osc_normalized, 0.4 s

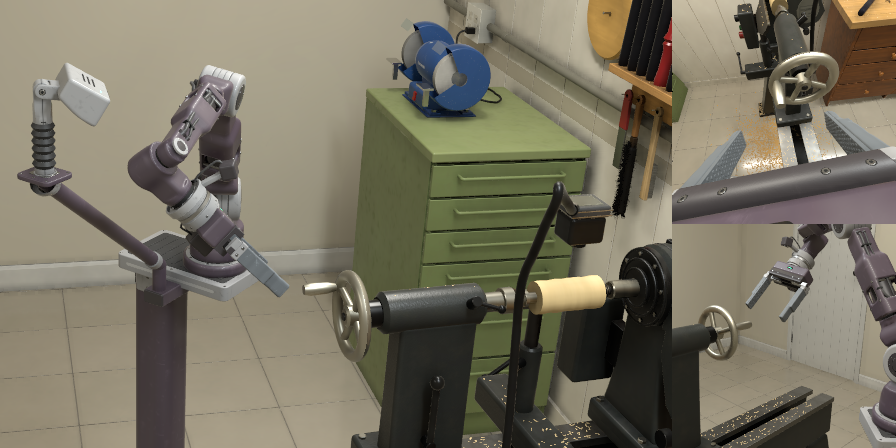R 401 -285 1156, 54 47 -70, 74 -66 12, 110. Camera 1220 -1635 1915, -43 82 -39, 87 49 7

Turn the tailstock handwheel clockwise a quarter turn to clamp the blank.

[-0.065, -0.067, 0.049, 0.000, 0.000, 0.000, -1.00]
